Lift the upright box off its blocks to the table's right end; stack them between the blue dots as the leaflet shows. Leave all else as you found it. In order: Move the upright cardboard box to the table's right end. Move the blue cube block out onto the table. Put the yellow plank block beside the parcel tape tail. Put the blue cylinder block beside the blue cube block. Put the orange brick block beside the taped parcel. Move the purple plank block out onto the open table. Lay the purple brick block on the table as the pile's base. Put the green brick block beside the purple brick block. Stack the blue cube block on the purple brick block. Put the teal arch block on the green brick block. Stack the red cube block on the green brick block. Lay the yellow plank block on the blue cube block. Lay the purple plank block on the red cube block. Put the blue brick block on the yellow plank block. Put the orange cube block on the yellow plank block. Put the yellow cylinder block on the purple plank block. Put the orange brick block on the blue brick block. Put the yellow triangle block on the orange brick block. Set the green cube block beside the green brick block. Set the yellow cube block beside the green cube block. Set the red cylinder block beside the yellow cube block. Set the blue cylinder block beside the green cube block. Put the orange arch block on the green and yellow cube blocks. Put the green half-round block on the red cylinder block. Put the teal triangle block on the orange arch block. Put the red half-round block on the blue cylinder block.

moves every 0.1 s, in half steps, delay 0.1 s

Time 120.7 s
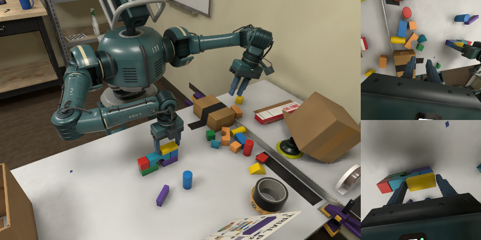C539 R486667415499600504585499553079e415617391 L550628447472595489412470465028e575600524

R502496501
R502476501
R501452496500502500500
R498438474500516500500
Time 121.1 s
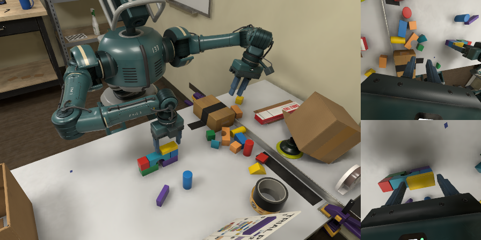C539 R486662415499600503585499552080e415615391 L550628447472595489412470465028e575600524

R496438449500532500500
R494464418498552499500
R494496396497566501500e478488497
R492514385497572501500
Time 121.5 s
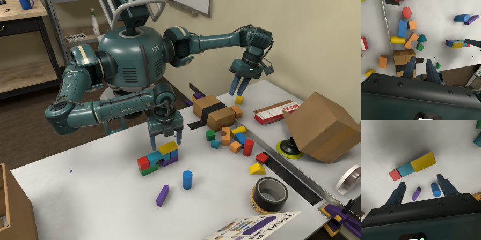C539 R485654402500600503596499527080e412611391 L550628447472595489412470465028e575600524

R492516382497574501500
R493524388497572501500
R493536401497564501500
R495546433497542501500
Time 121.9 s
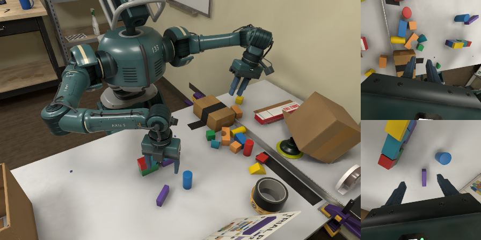C539 R484659378500600502597500475080e410611390 L550628447472595489412470465028e575599524

R497546466497522501500
R500532490
R501512498
hold
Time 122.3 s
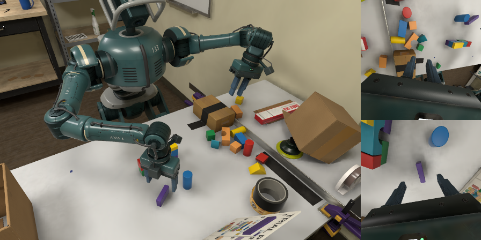C539 R483666372500600501592500461080e410615390 L550628447472595489412470465028e575599524

hold
hold
hold
R502502501
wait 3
